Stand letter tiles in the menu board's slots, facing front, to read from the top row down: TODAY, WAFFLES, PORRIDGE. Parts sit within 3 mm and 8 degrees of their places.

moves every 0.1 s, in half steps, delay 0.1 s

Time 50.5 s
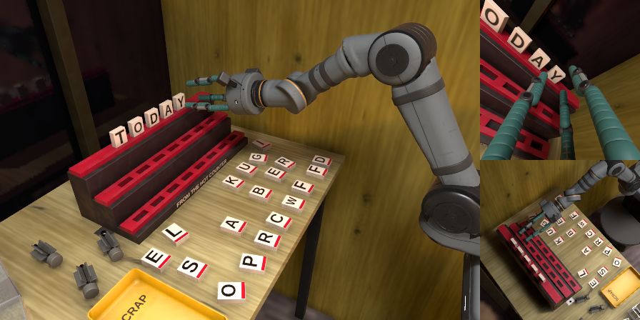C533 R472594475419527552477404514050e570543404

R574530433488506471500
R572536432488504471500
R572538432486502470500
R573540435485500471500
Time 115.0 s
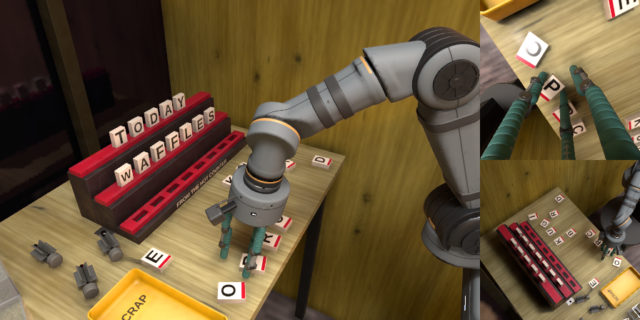C533 R501637376483598503403482519053e567539370

hold
hold
R501500498500500500488
hold
R500500500
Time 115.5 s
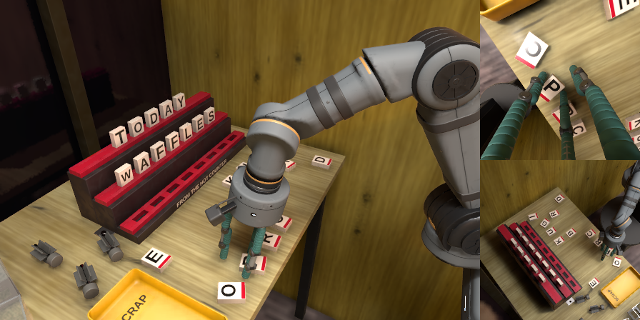C533 R501637376483598503403482519053e567539370

hold
R500498500499500502500
R501488503498502511500
R500476504496506521500
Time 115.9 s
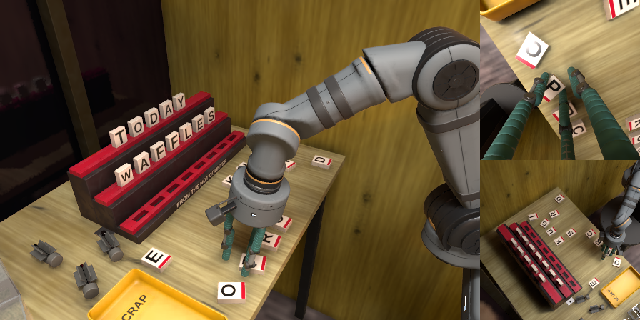C533 R501637376482598503404482519043e567538370

R486460510495506530500
R469452518496506536500
R454454523495504537500
R443460525498504537500
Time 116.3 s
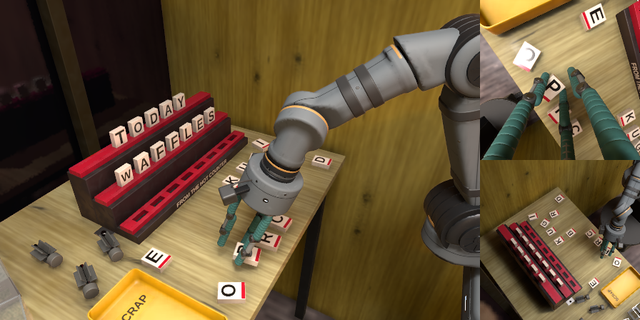C533 R499631378465594502409466523043e578534372

R436464530502504537500
R436470530504504538500
R435472532507506538500
R434476533510506537500
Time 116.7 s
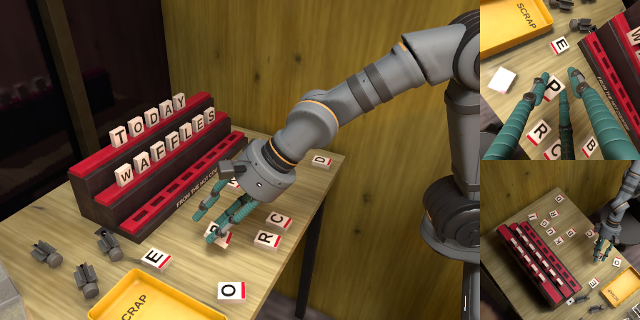C533 R484621384437578504426439526043e581534376

R430480529512506536500
R431482530515508536500
R433486526516510534500
R433488526517512532500
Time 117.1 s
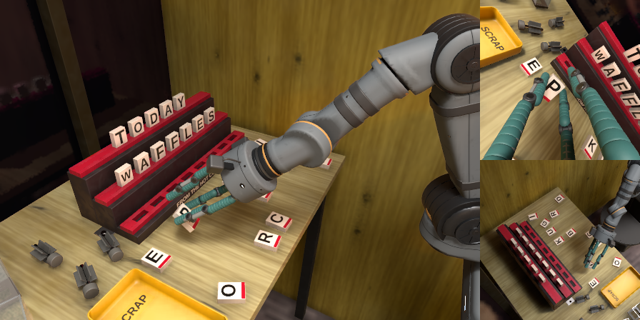C533 R471617391421560512444421524043e574536376

R433494526518514531500
R434498525518516531500
R441504522520518532500
R449510520519518529500
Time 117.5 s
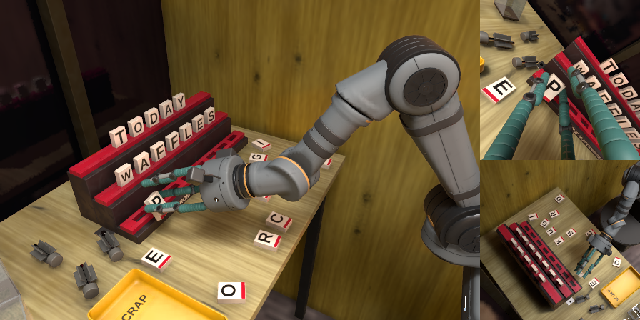C533 R457615397411537527466407517043e558544373

R461516513519518529500
R473518509518518528500
R486518503514516523500
R496512500510512518500
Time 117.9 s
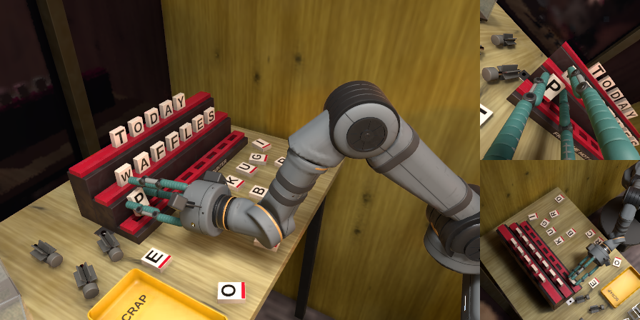C533 R446617402411509544492400504043e541559367

R499506497505506510500
R499502497502502504500
R500500500
hold
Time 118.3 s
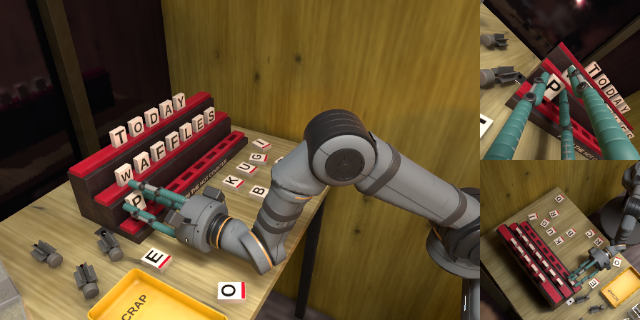C533 R446619402413500549500400500043e536566364

R500502500
R500508500
R500512500
R500514500
R503516499
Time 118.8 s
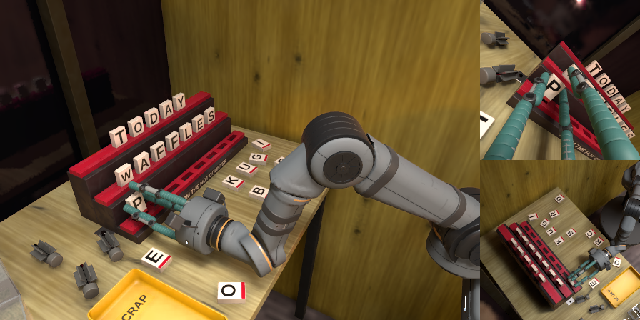C533 R446620402413500549500400500043e535567364

R507522497498500499500
R508524495
hold
hold
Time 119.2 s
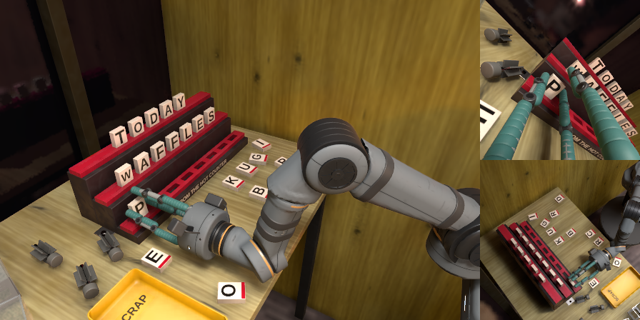C533 R447623401413499549501400500043e534569364

hold
R503504499498500499506
hold
hold
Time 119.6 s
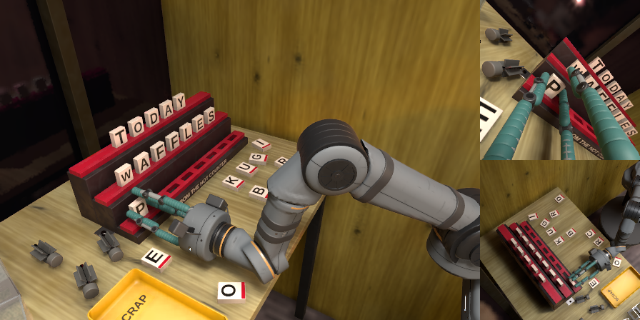C533 R447623401413499549501400500044e534570364

hold
R501498498499500497500
R513492491494500487500
R527484484488500478500
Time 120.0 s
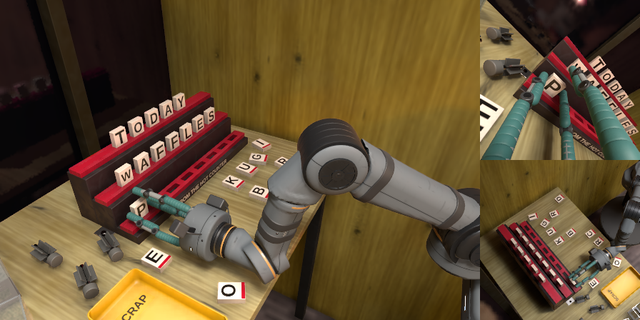C533 R447624401413500549500400500049e534569364

R531482482486492474500
R526484486487482473500
R528486482487478473500
R536486473486478474500
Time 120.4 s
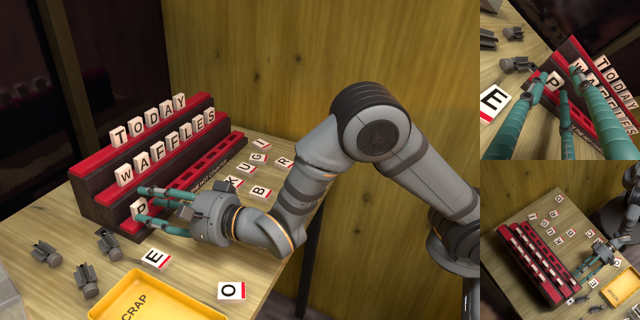C533 R453621398412518545484402508049e546553365

R540488464486478474500
R541492465487480473500
R543498463487480473500
R542502460485482471500
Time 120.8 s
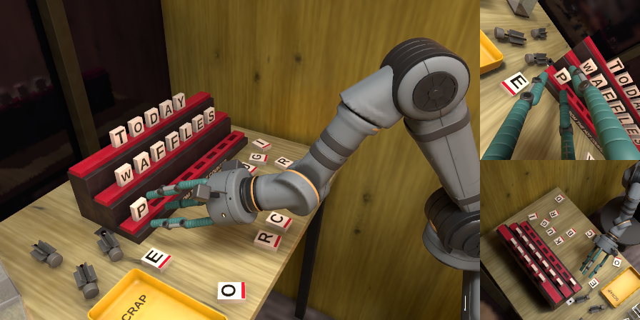C533 R462618390413542526461409514049e563541369

R540502459485482471500
R541504458486482470500
R542508456487484468500
R542510453489486469500
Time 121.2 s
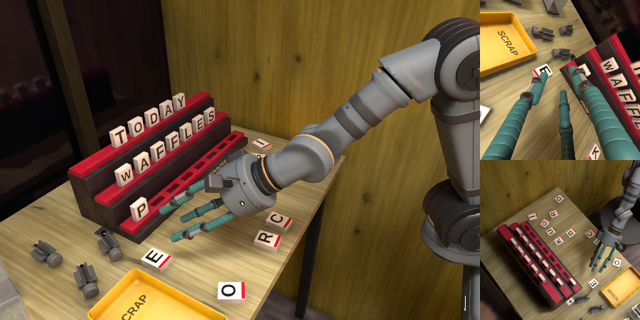C533 R471619381422562509440422516049e575536372

R540512452492486469500e511496498
R540516452493488467500
R542520453495490466500
R541524450498490466500
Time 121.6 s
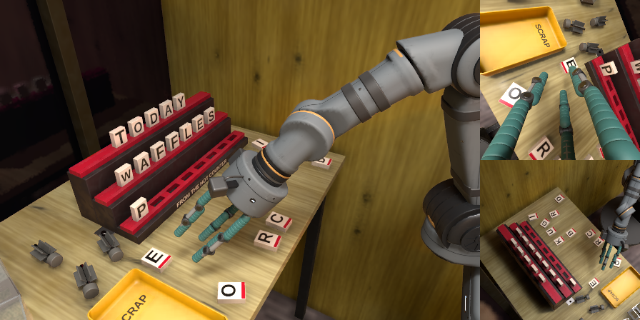C533 R481621371439579497421440514049e578534371

R536530454504490464500
R531532463505492465500
R520534472507492467500
R512530481509490468500
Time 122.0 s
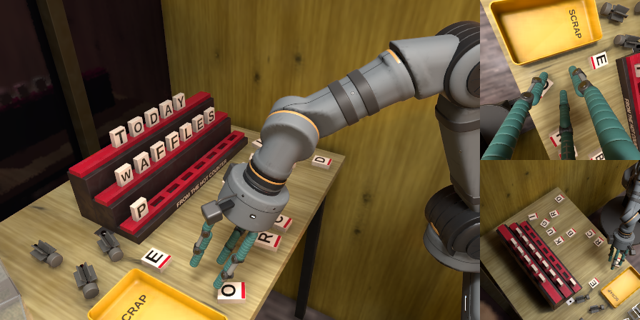C533 R489627361462592495408462507049e572536366

R506522490510492473500
R500514496507494481500
R499506497504496490500
R500502500
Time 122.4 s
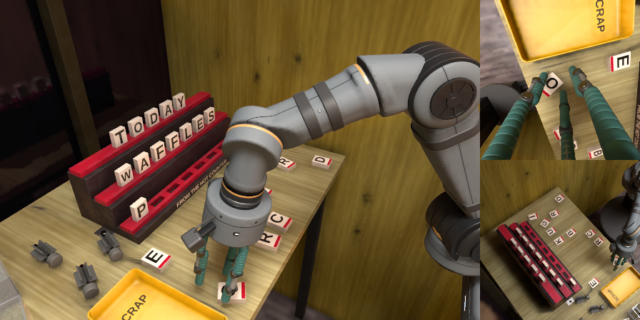C533 R491632358480598499402480500049e560542362

hold
hold
R500514500500502500505
R500526500
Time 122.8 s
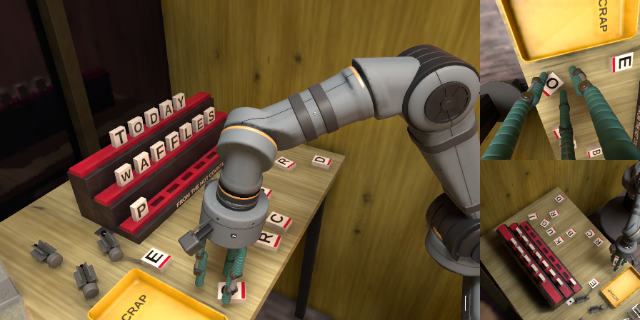C533 R491632358482598499402482499049e560542362

R500526500
R500516500
R500506500
R500502500
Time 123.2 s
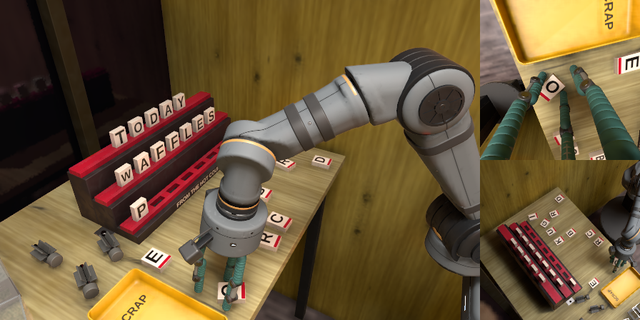C533 R491637358483598500402483499054e558543362

hold
hold
R500500500500500500487
hold
hold
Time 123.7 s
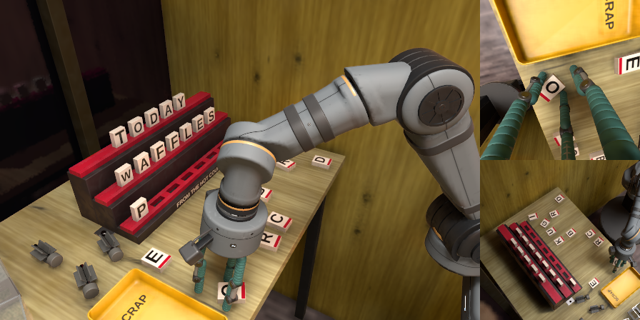C533 R491637358483598500402483499053e558543362

hold
hold
hold
R500498500499500502500
R501488503496502510500
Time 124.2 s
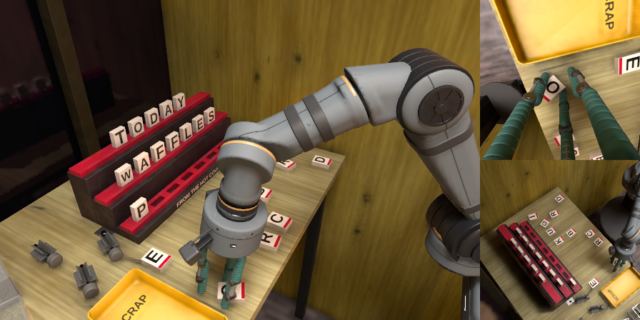C533 R491637358483598500402483499043e558543362

R498476506495506518500
R493460519494508527500
R481452533496508533500
R472456548496508533500
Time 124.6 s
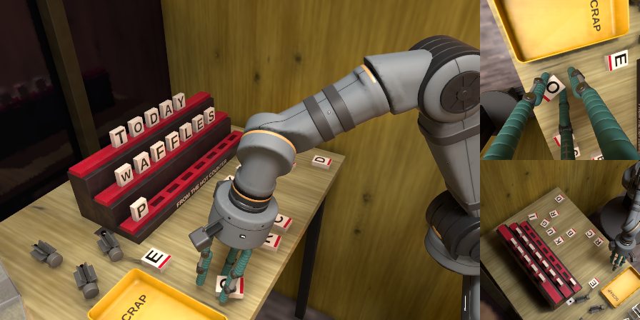C533 R490632360470595497405470504043e566539364

R464462556497508534500
R460466560500508533500
R460470560503508533500
R460476560505508534500
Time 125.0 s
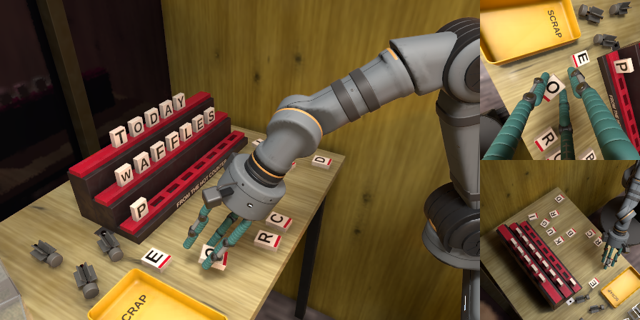C533 R482623372446584499416446510043e575535370

R460478560507510533500
R461480561510512533500
R462482556510512533500
R461486558510514533500
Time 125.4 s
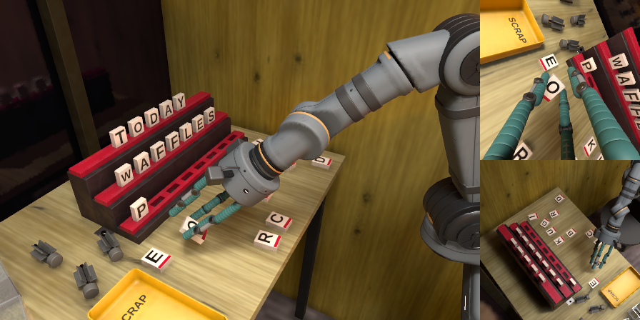C533 R475619383429570506431429512043e576535374

R459488557511514531500
R459490552512514529500
R461492553512516529500
R461496553512516529500
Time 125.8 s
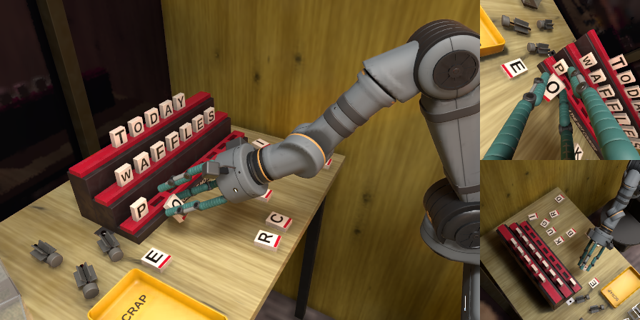C533 R465616398415548521453412512043e569538376

R459500552514518530500
R463504547512518529500
R467510536512516529500
R476514527511518531500
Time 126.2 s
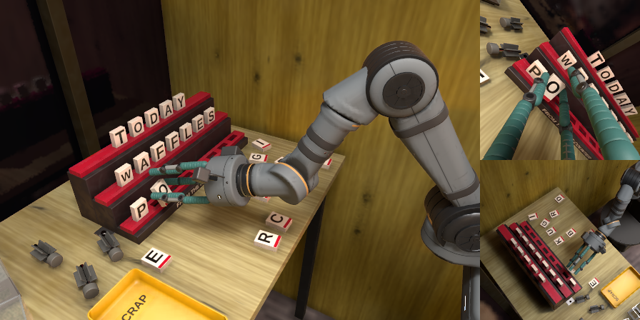C533 R457615409410527535475404508043e555546377

R482516517512516529500
R490514508511514524500
R496510502507510519500
R499504497504506509500
